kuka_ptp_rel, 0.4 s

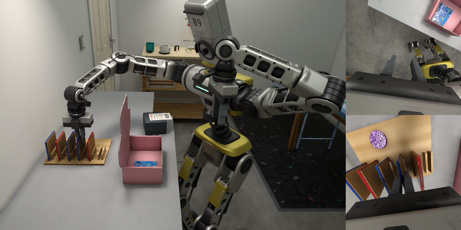R joints 103 31 -119 65 -70 76 -26, 565 -247 91, 0 0 -100, -81 58 0, 7. L joints 155 62 -115 117 -48 107 -149, 290 260 340, 0 0 -100, -42 -91 0, 40. Torso joints 420. Base. Camera 843 738 698, -55 -70 -45, -80 60 4

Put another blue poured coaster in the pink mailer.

R: PTP_REL {A1 8.06, A2 -0.61, A3 0.90, A4 -1.76, A5 3.79, A6 8.46, A7 -1.70}
R: GRIP(0.0)
L: PTP_REL {A1 0.03, A2 -0.07, A3 0.03, A4 -0.13, A5 0.06, A6 0.08, A7 -0.03}
